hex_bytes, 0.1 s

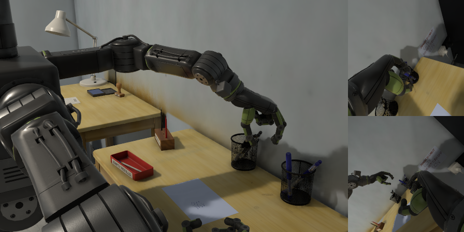R 65 415 596, 2 -10 99, 100 -6 -3, 25, tips 16 19 106, 17 75 107, 7 43 74, -10 41 66, -21 39 60. L 213 358 836, 16 99 1, -99 16 2, 36, tips 15 -21 124, 24 -72 125, 6 -72 125, -10 -40 66, -21 -39 59. Base. Camera 564, -1 33 94, 100 2 0

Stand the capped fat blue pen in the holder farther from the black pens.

done
